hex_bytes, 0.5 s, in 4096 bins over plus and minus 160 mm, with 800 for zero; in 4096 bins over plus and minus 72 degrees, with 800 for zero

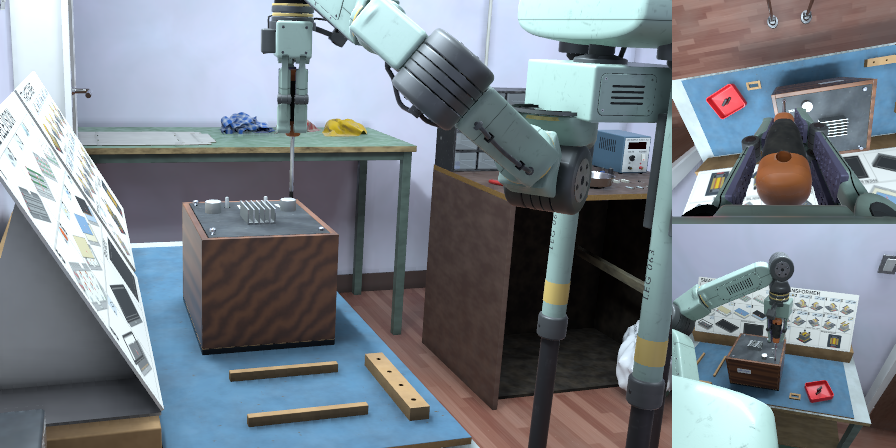R -64 140 1250, 1 100 0, 13 0 -99, 28. Base. Camera 441, 1 24 97, 100 -4 0

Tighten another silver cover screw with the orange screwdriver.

8028097B37FE805786FFF800800800
